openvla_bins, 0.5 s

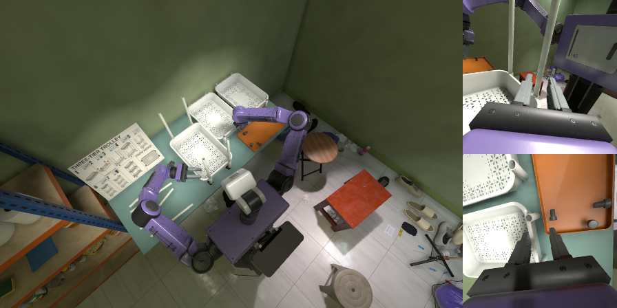R 58 -188 1348, 6 14 99, 67 73 -14, 38. L -179 106 1146, 100 2 -3, -3 90 -44, 31. Base. Camera 1259, -2 -44 -90

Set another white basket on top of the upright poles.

103 136 139 115 101 132 104 128 128 128 128 128 128 85 128 128 128
